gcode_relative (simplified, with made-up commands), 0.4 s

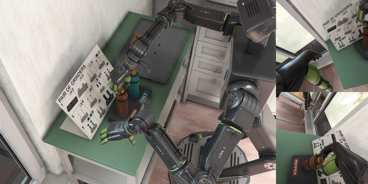R 541 98 993, 1 -3 -100, 72 69 -1, 19, tips 14 29 124, 24 63 125, 6 63 125, -10 40 61, -21 39 55. L 475 370 1024, 0 0 -100, -100 0 0, 96, tips 15 12 123, 21 -106 124, 4 -106 125, -13 -107 122, -28 -104 102. Base. Camera 260 935 2085, 15 -60 -78, -97 -23 0

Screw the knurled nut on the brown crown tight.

T1 G91 G1 X0.9 Y0.7 Z0.0 A0.7 B-0.7 C-39.1 S4.2
T1 M100 (ring) 0.1 0.8 -2.7
T1 M100 (little) -0.9 1.1 -2.7
